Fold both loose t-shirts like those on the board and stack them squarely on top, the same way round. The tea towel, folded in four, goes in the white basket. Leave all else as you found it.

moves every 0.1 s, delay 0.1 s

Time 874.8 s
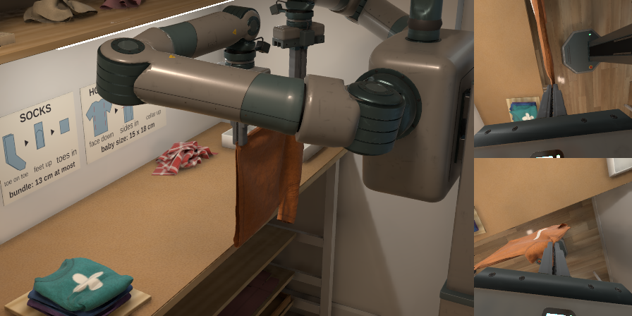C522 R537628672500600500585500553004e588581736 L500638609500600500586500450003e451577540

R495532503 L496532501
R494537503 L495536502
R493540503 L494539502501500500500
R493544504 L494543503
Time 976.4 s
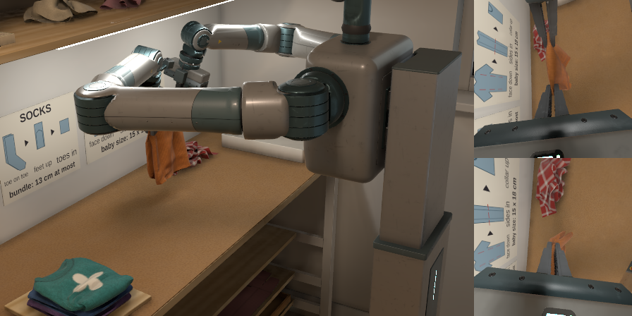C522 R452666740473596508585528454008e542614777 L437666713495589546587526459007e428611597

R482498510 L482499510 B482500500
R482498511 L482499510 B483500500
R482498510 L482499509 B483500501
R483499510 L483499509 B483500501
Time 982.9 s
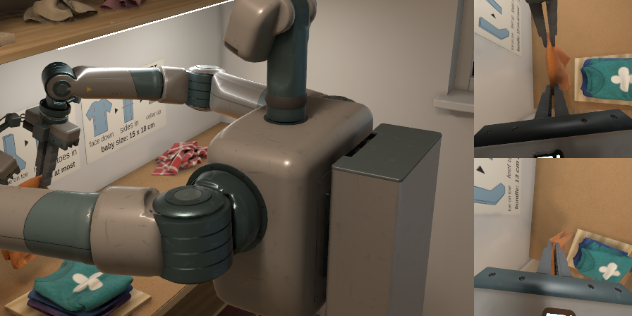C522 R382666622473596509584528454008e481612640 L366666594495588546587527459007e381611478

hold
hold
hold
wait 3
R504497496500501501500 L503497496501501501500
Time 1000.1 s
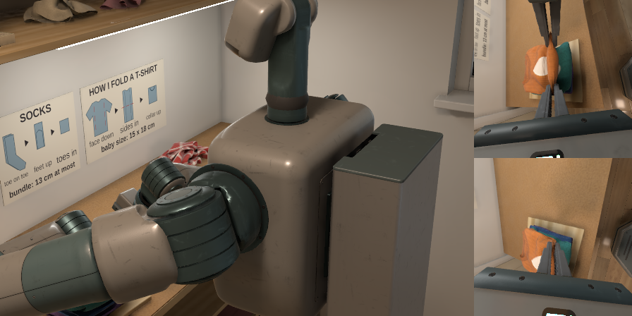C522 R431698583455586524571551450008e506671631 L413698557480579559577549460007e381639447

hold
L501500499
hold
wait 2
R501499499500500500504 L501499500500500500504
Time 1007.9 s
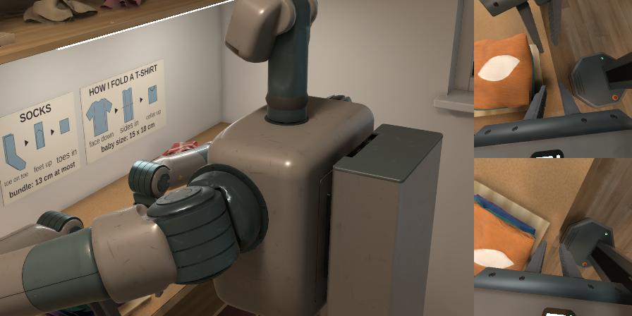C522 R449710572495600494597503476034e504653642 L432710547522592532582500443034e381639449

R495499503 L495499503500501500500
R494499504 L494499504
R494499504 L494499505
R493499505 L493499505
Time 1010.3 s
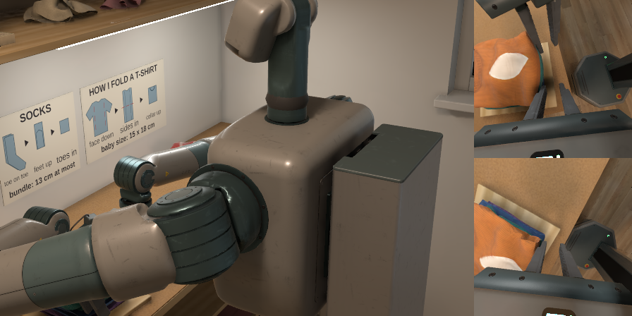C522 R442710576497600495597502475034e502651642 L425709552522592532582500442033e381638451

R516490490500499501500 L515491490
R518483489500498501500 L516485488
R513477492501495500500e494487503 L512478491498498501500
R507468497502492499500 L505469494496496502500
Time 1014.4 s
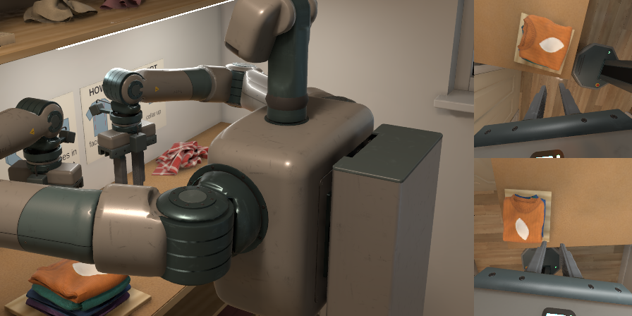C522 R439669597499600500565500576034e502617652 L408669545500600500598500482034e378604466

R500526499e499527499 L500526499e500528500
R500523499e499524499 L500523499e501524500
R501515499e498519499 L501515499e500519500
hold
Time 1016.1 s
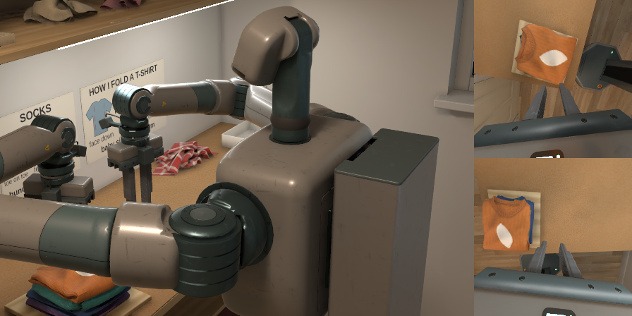C522 R441679611500600500564500576034e505626663 L411679559500600500598500482034e381613477

B517449500
B518444500
B520440500
B521436501
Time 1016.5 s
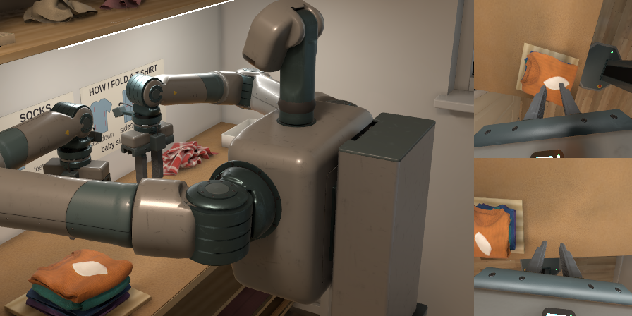C522 R447678636500600500564500577034e510626691 L416679584500600500598500482034e387613505

B522432501
B523430501
B524428500
B524427500
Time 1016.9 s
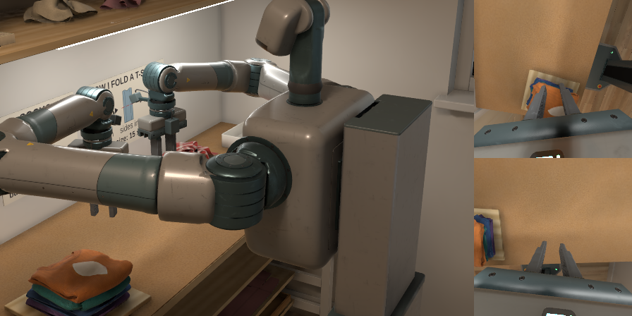C522 R453678665499600500564500577034e516626720 L422679613500600500598500482034e393613534

B524427500
B524427501
B524428501
B523429501
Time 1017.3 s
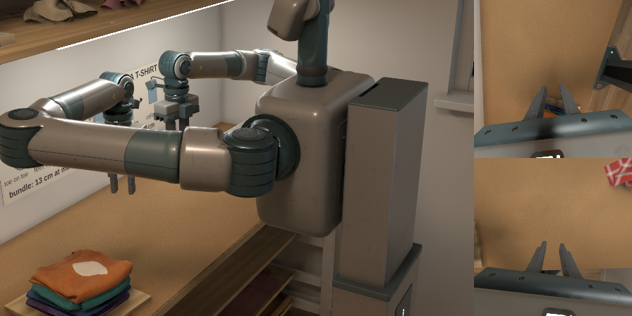C522 R459679696499600500564500577034e522626751 L429679644500600500598500482034e399613564

B522432500
B521435500
B520439501
B519443501
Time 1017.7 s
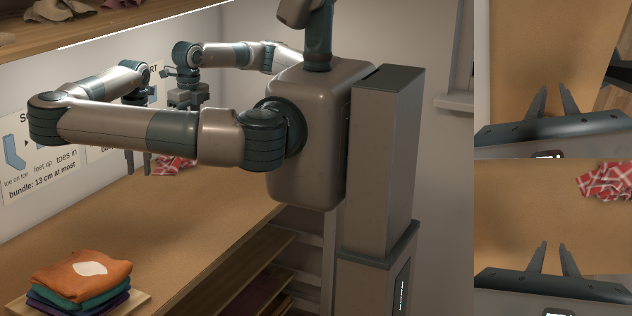C522 R464679721499600500564501577034e527626772 L434679669500600500598500482034e404613586

B518448500
B516453500
B514458500
B511464501
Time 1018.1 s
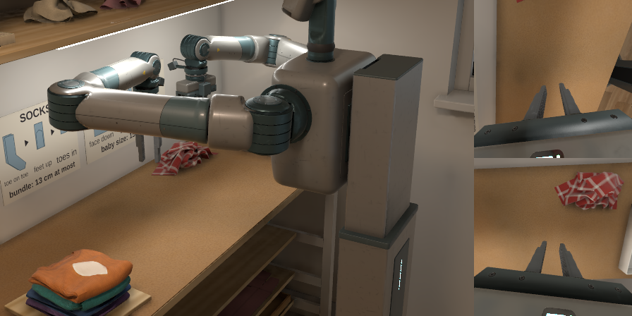C522 R469679745499600500564501577034e532626799 L439679692500600500598500483034e409613612

B509471500
B507478500
B505485500
B503492501
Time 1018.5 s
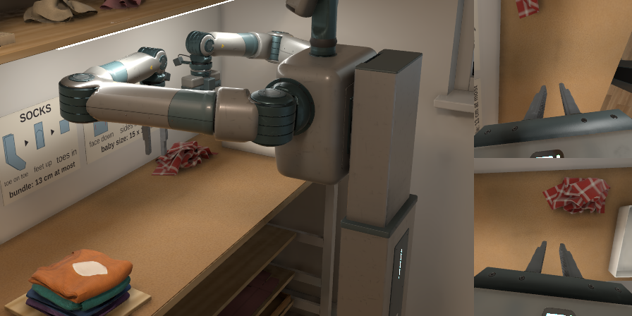C522 R471679755499600500564501577034e534626809 L441679702500600500598500483034e412613622

hold
hold
hold
hold
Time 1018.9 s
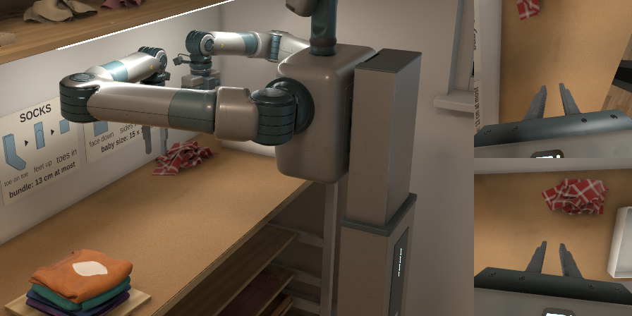C522 R471678755499600500564500577034e534626810 L441679702500600500598500483034e412613623

hold
R501500510500498500500 L501500511500495500500
R501500520500495500503 L502500522500490500503
R501500532500493500500 L503500535500485500500
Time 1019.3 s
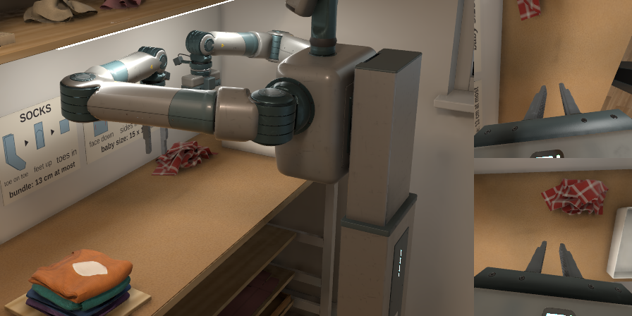C522 R471679758500600500562500578036e536626811 L441679705500600500599500487036e412613626

R501500539500491500500 L504500544500482500500
R502500545500490500500 L504500550500479501500
R502500548500489500500 L505500554500477501500
R502500550501488500500 L504500555500477501500
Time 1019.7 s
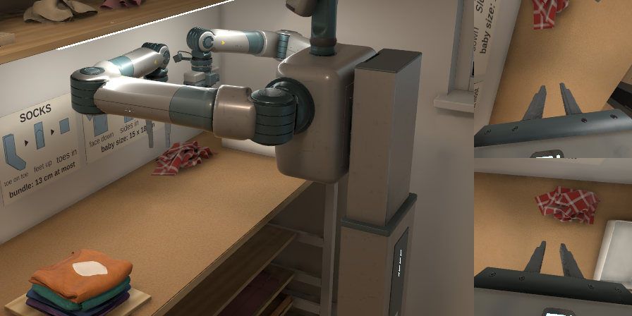C522 R471679772500600499553501585037e544626814 L442679722500600499599500511037e416613641

R501500550501488500503 L504500555501477500503
R501500547501489500500 L504500552501478500500
R500500544501490500500 L504500549501479501500
R501499538501491500500 L503500543501481501500
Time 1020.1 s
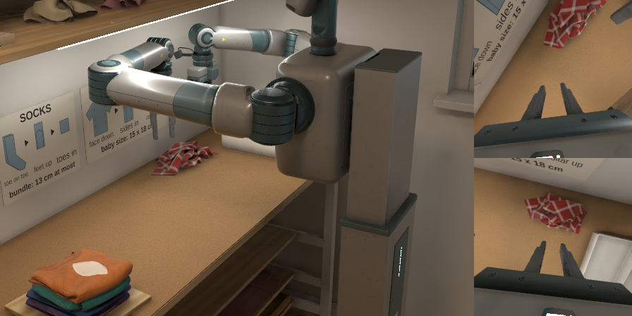C522 R471680789500600499541500591037e551626816 L443679740501600499593500536040e423613658

R501499532501492500500 L503500536501484501500
R501499520 L501499522501490501500
L501499510
hold
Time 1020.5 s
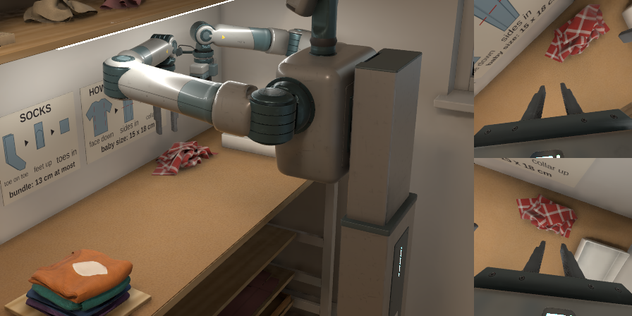C522 R471680798500600500534500594040e553626816 L444680751500600499587501549040e428613667

R500498498
hold
hold
hold
hold
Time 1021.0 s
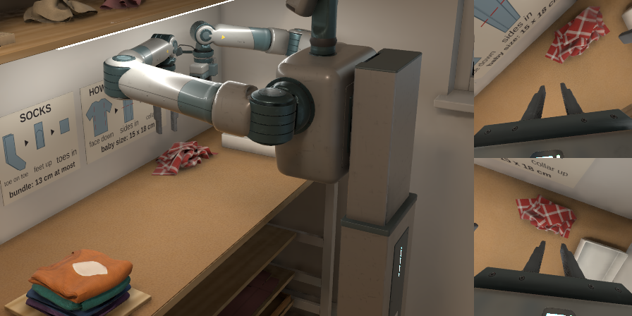C522 R471680798500600500535500594040e553626816 L444680751500600500587501549040e428613667

hold
R500498498 L500499497
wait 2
R500499498 L500499498
hold
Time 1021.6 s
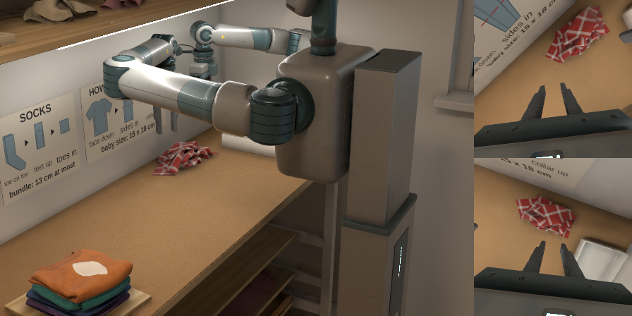C522 R471679798500600500535500594040e553626816 L443680750500600500587500549040e428613666

hold
R502498501500497500500 L503499499501502502500
R503498504500494500500 L507500500502506504500
R505497508500490500500 L510501501503509507500
R506497509500488500500 L512501501503511508497
R506497510500487500500 L513502502504512509500
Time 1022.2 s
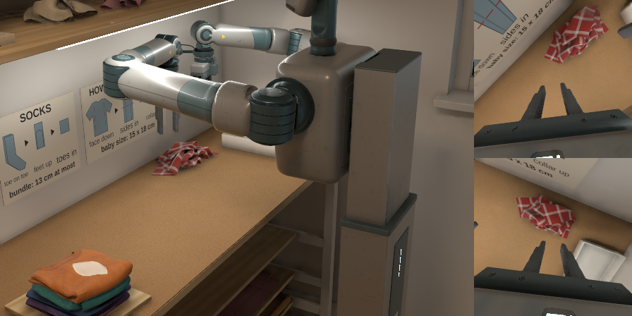C522 R472679799500600500529500596040e554626817 L445680751496600502589503545040e428612666

R506498510500486500500 L514502504504514510497
R506498511500485500500 L515504505504515511500
R506498511500484500497 L515505507504516511500
R507498511500483500500 L516506509505517512500
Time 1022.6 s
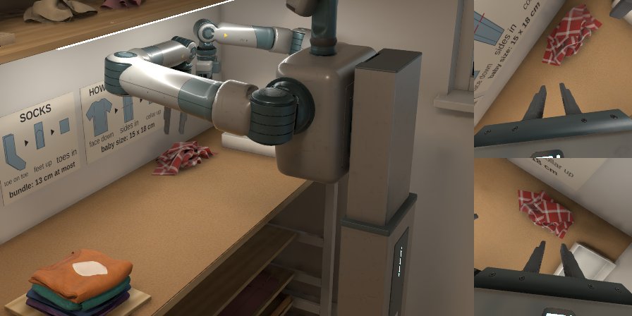C522 R474679804500600500511500599040e557625817 L450681752483598508595514529036e430610668

R507498511500482500500 L516508511505517512497
R506498510500482500500 L516508512505518513500
R506498510500481501500 L515509514505518513500
R505498509500481501500e505497501 L515510516505519514500
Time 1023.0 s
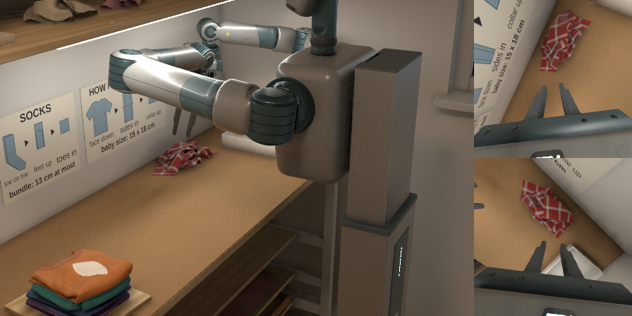C522 R476679807500600500492501600037e559625818 L455684756473595517596525512033e431610671

R505499508501481501500 L513510518506518514500
R504499506502480501500 L513510520505517515500
R504499505502479501500 L510511521504515517497
R503499504503479501500 L510513522503513519500
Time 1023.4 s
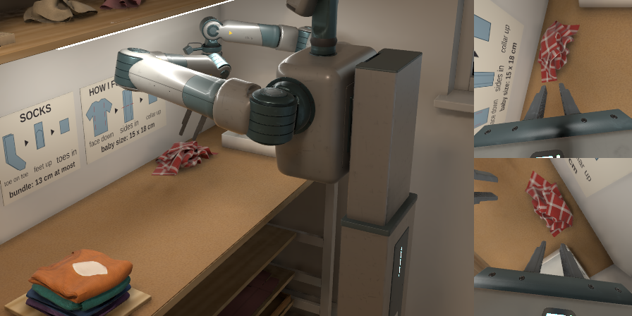C522 R477679811499600500467499594037e562624818 L459688763461587530590543492033e437610678

R503500505503479502500 L509514523502512520500
R503501504504479503500 L509515525502511520500e532505532
R503501504503479503500 L509515525502510520500
R502501502503480503500 L509516526502510520500
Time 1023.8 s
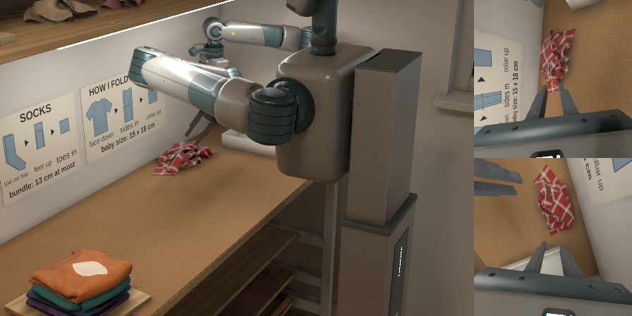C522 R478679813496600503444495583037e565625819 L462694772447576539576563481030e447612688

R501501502503481502500 L509517526502509519500e532524527
R501501502503482502500e506500500 L508517526502509518500e526534523
R500501501503483502500 L508517525502508517500e522541516
R500500500503484502500 L507515524502508516500e520544512
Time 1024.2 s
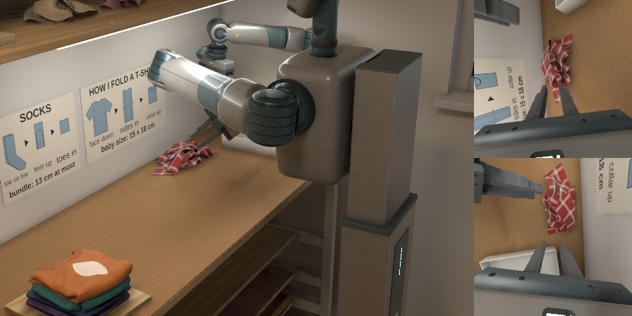C522 R479680814492600505427491568037e568625819 L465700781436562546558578475030e456621696

R501502499503485502500 L508516522502507515500e516554506
R501501500502487502500 L506513521502507513500e511557500
R501502499502489502500 L505512518502506511500e509556496
R501500499501493501500 L502507511e506539496
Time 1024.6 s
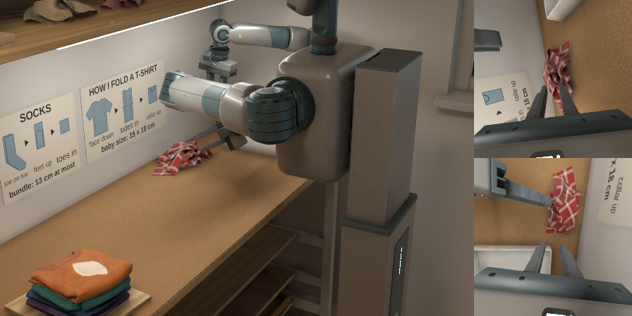C522 R479681815489599507417487554037e570626819 L468705789431550553541587472030e461639697

R500499498 L501503505501502504500
hold
hold
hold
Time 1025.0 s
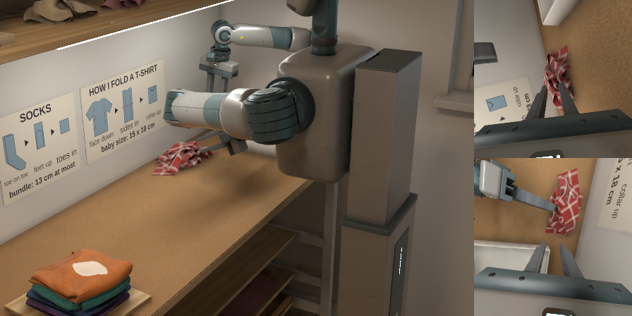C522 R479681815488599507415486550037e571625819 L468707792430546555536589472030e462643697

L498500501
L494501503
L490502506
L489503508
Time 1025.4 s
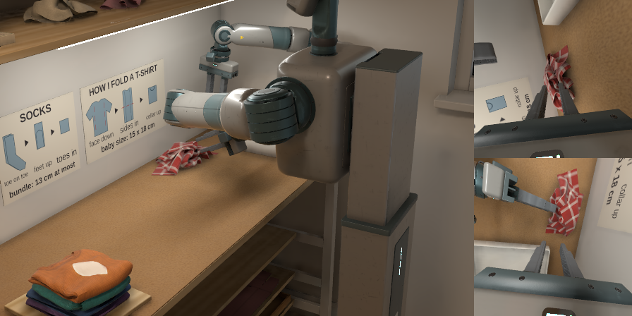C522 R479681815488599507415486550037e570625819 L466707793430546555536589472030e462644697

L487503509
L487502510500501500500
L486502510
L486501510
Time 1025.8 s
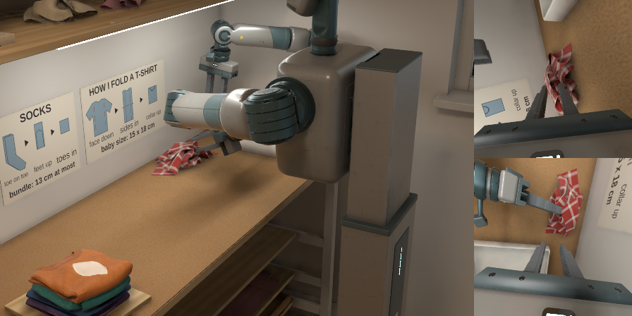C522 R479681815488599507415486550037e570625819 L461709797430546555536589472030e462644697

L488501508e502506500
L490500506e502507500
L494500503
hold
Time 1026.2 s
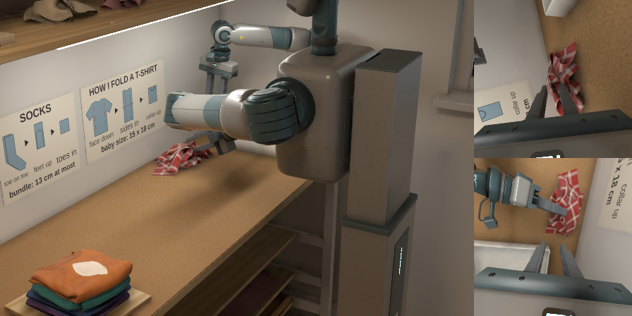C522 R479681815488599507415486550037e570625819 L458709800430546555536589472030e462645696

hold
hold
hold
L500498499500500500486
hold
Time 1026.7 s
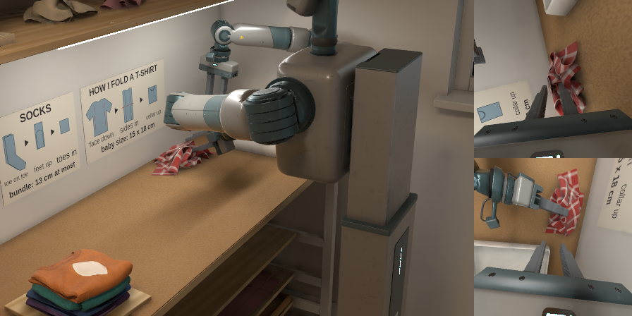C522 R479681815488599507415486550037e570625819 L457709800430546555536589472016e462646696

hold
hold
L501499499500500500492
L501499499500500500492
L501499499500500500495
